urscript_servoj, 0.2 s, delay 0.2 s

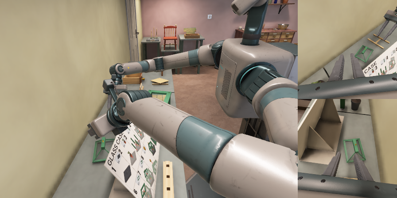R joints 68 33 -66 87 -84 69 -40, 678 -49 177, 3 64 -77, 100 -6 -1, 44. L joints 119 71 -115 122 -99 39 22, 637 294 347, 63 -44 -64, -57 -82 0, 22. Torso joints 747. Base. Camera 414 752 724, 7 -87 -49, -100 -6 -4
servoj([1.1868, 0.5708, -1.1606, 1.5204, -1.4660, 1.1987, -0.7020]) # right
rq_move(168) # right
servoj([2.0701, 1.2432, -2.0154, 2.1276, -1.7205, 0.6776, 0.3888]) # left
rq_move(211) # left
set_torso([0.747])
set_base([0.000, 0.000, 0.0000])

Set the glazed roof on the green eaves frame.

servoj([1.2309, 0.2450, -1.2170, 1.0552, -1.4418, 1.3014, -1.0771]) # right
servoj([2.0705, 1.2443, -2.0152, 2.1287, -1.7196, 0.6771, 0.3879]) # left
set_base([0.000, 0.000, -0.0001])
